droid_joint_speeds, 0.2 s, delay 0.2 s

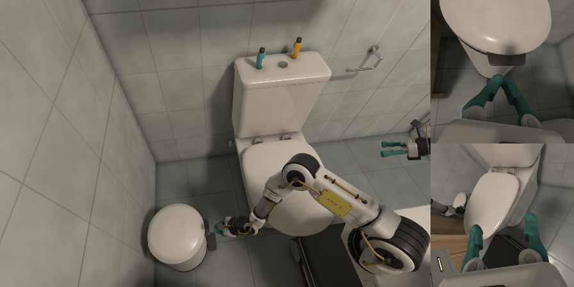R joints 2 9 -5 145 -87 -48 -122, 381 -73 652, 40 70 -59, 65 -68 -35, 72. L joints 36 80 -23 101 10 -36 -148, 254 595 364, 18 68 -71, 97 -26 0, 0. Torso joints 323. Camera 13 636 1357, 57 -8 -82, -14 -99 0

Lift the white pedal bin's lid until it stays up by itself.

[0.00, 0.00, 0.00, 0.00, 0.00, 0.00, 0.00, 0.00, 0.14, 0.15, -0.04, -0.36, -0.11, 0.17, 0.04, 1.00, 0.000]
